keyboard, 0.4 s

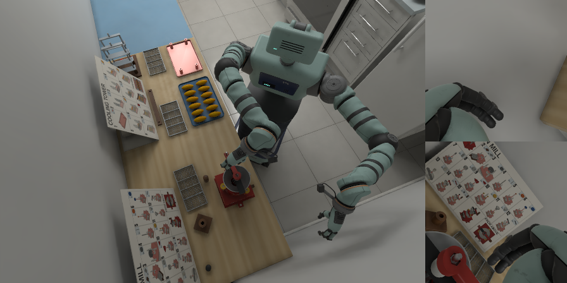R 56 776 229, -4 100 3, -91 -2 -41, 30, tips 13 18 104, 17 61 105, 4 61 105. L 372 848 20, -13 99 -6, 13 8 99, 42, tips 13 -12 104, 18 -66 105, 3 -67 106. Base. Camera 1047, -3 92 39, 100 3 0

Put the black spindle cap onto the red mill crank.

R> a19 r21 w18 k3 q5 L> a1 f6 s1 q1 l1
